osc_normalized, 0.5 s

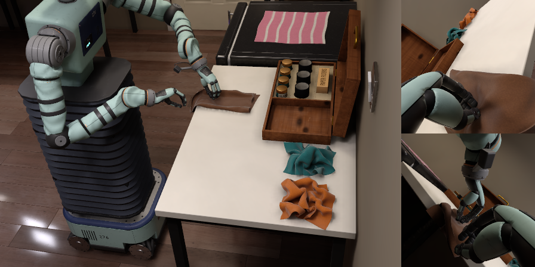R 418 -45 10, 53 26 -80, 73 34 59, 5, tips 13 31 105, 18 48 105, 3 48 106. L 528 14 12, 12 -8 -99, -83 53 -14, 2, tips 14 -34 103, 17 -49 105, 3 -48 105. Base. Camera 946 -1494 1087, -24 74 -62, 97 23 -10

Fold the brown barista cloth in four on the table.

[0.000, -0.001, 0.001, 0.000, 0.000, 0.000, 0.88, 0.000, 0.000, 0.000, 0.000, 0.000, 0.000, 0.000, 0.000, 0.000, 0.015, 0.004, 0.027, 0.001, 0.002, 0.033, 0.84, 0.000, 0.000, 0.000, 0.000, 0.000, 0.000, 0.000, 0.000, 0.000, 0.000, 0.000, 0.000]
